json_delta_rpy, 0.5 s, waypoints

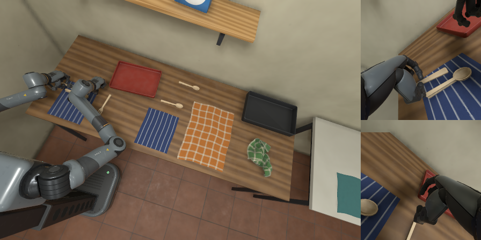R 624 -65 86, 1 0 -100, 100 -6 1, 17, tips 17 23 108, 26 69 109, 6 44 75, -13 40 66. L 595 146 80, 0 -1 -100, -100 4 0, 0, tips 17 -33 108, 25 -54 109, 6 -44 65, -13 -42 58. Base. Camera 168 -585 1146, 35 -2 -94, 24 -96 11

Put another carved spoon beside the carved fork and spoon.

{"right": {"position": {"x": 0.0, "y": -0.2, "z": -0.1}, "grip": 0.18, "thumb": {"thumb_x": 0.0, "thumb_y": -0.5, "thumb_z": -0.2}, "index": {"index_x": -0.2, "index_y": 0.1, "index_z": 0.0}, "middle": {"middle_x": 0.0, "middle_y": 0.0, "middle_z": 0.1}, "ring": {"ring_x": -0.2, "ring_y": 0.1, "ring_z": -0.4}}, "left": {"position": {"x": -16.7, "y": -51.8, "z": -30.9}, "rotation": {"roll": 0.0, "pitch": 0.1, "yaw": 10.0}, "thumb": {"thumb_x": 1.5, "thumb_y": -4.3, "thumb_z": -1.9}, "index": {"index_x": -0.1, "index_y": 2.8, "index_z": -1.5}, "middle": {"middle_x": 0.0, "middle_y": 0.0, "middle_z": -0.1}, "ring": {"ring_x": 0.1, "ring_y": -0.1, "ring_z": 0.4}}, "base": {"forward": 0.1, "left": 0.0, "turn_left": 0.0}}
